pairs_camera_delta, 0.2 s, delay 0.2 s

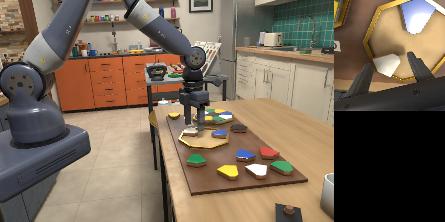R 93 45 807, 6 95 30, 48 24 -85, 64. Base. Camera 348, -5 -95 -30

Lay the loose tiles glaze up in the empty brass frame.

position x=+47 y=+0 z=-63 rotation rx=+0.1 ry=+1.1 rz=+0.4 grip=-1
